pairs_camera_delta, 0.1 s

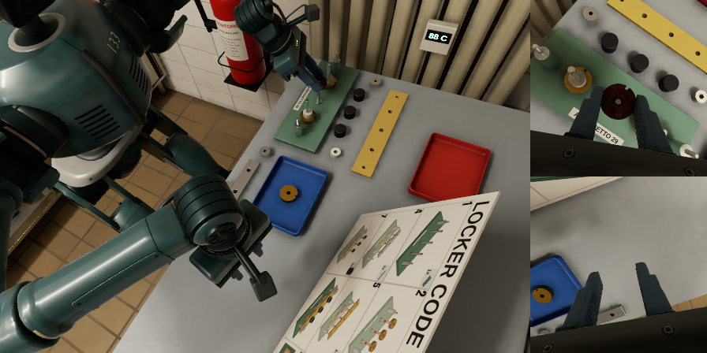R -31 138 542, 15 49 86, -65 70 -29, 38. L 119 -224 769, 67 43 60, -11 87 -49, 34. Base. Camera 655, -14 -49 -86

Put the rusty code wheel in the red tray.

R: position x=+0 y=+0 z=+0 | L: position x=+6 y=-5 z=-24 rotation rx=+0.1 ry=+0.2 rz=+0.4 grip=-34 | base forward=+0 left=+0 turn_left=+0.0
